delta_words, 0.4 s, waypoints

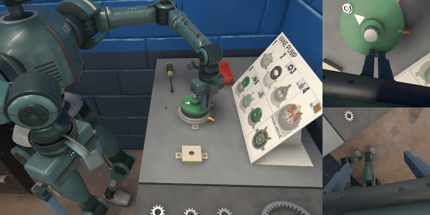R -180 390 235, 0 100 0, -37 0 -93, 110. L 136 558 643, 0 100 -1, 91 0 41, 9. Base. Camera 636, -4 66 75, 100 6 0

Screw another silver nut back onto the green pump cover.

R down 1 L up 1 cw 53 tipright 1 close 9 B500500500
